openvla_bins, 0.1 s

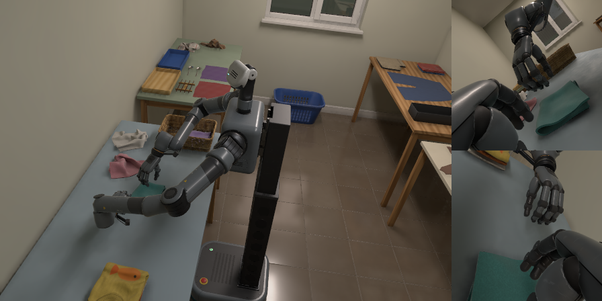R -374 151 1837, -8 81 58, -64 40 -65, 41, tips 17 18 123, 26 76 124, 6 76 124, -15 76 121. L -464 256 1704, -1 38 92, -15 91 -38, 40, tips 17 -19 124, 26 -75 124, 6 -75 125, -15 -75 121. Base. Camera 2098, 9 -82 -57

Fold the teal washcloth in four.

129 129 128 127 140 136 109 128 128 128 128 128 128 128 128 128 128 128 128 128 128 128 128 128 128 106 128 128 128 128 128 128 128 128 128 128 128 128 128 128 128
